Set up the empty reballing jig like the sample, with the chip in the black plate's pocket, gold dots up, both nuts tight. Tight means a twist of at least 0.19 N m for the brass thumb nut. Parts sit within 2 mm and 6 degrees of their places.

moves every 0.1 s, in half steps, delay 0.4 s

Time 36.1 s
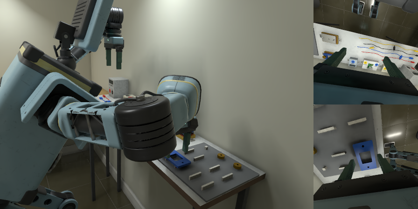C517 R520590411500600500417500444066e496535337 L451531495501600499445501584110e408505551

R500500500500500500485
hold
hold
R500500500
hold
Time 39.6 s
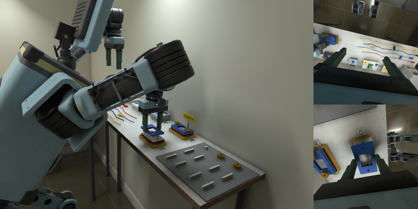C517 R499587451500600500417500445055e507513376 L451531495501600499445501584110e408506551

R500512500
hold
hold
hold
R500500500500498500511
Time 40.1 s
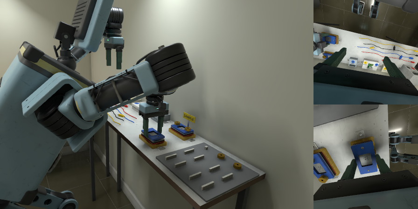C517 R499591450500600500417500445055e508514376 L451531495501600499445501584110e408506551

hold
R500500500500500500500
hold
R500494500
R500480500
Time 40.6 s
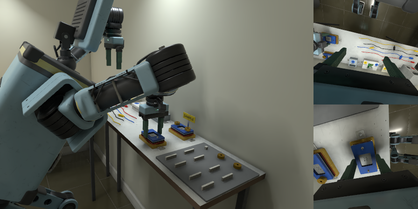C517 R499592450500600500417500444063e508515376 L451531495501600499445501584110e408506551

R504466498
R513458494
R533464485500502500494
R559482474
R583498463500504500493
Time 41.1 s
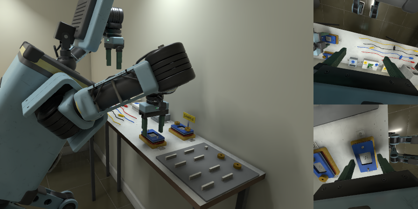C517 R499589450500600500417500444066e508514376 L451531495501600499445501584110e408506551

R597504455500504500500e505534458
R605502450498504499494e505534463
R607502451498504499500
R604502452498504499494
R605502450498504499500
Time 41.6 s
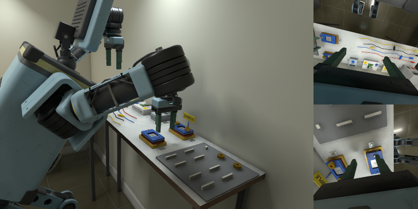C517 R514583443500600500416500446055e506515368 L451531495501600499445501584110e408506551

R604502452498504499495
R604504452500504500500
R592510459500504500497
R572522468
R546526480499502497500
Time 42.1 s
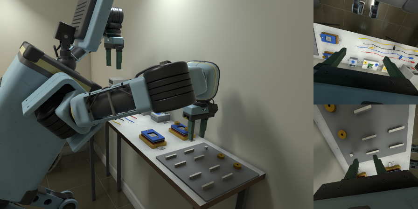C517 R542583430500600500414500449038e507522361 L451531495501600499445501584110e408506551

R520524491
R506514499
hold
R499502502
hold
